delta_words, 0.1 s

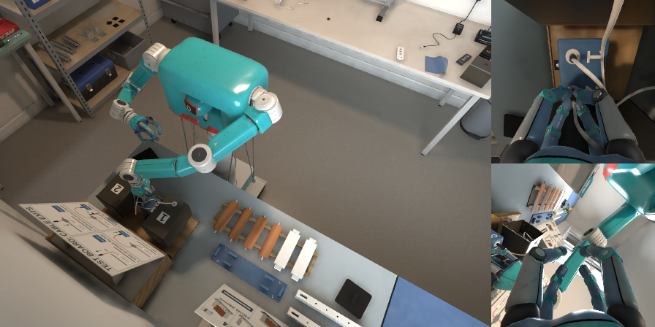R -371 1048 781, 80 13 -58, 0 -98 -21, 30, tips 0 -22 123, 22 0 123, 0 22 123, -21 0 123. L -423 1230 587, 4 100 -4, 23 -4 -97, 1, tips 0 10 123, 9 0 122, 0 -5 120, -5 0 121. Base. Camera 1337, 1 85 53, 100 -2 0

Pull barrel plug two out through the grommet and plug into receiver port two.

R left 1 close 1t500500499i500500500m500500500r500500499 L right 1 near 1 tipaway 0 close 1t500475481i466500470m500530472r531500471
